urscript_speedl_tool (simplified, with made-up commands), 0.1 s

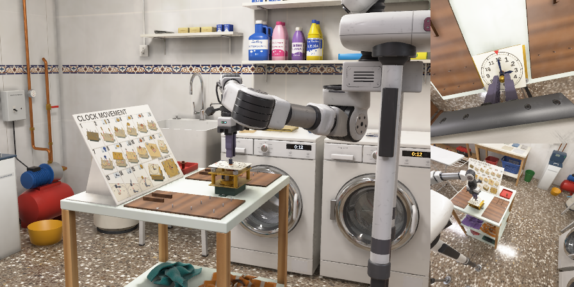R 50 281 1562, 0 100 0, 41 0 91, 12. Base. Camera 403, 0 16 99, 100 0 0

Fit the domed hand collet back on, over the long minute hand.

speedl(in_tool([0.000, 0.000, 0.014, 0.00, 0.00, 0.00]), a=5)
rq_move(255)
set_base([0.000, 0.000, 0.00])
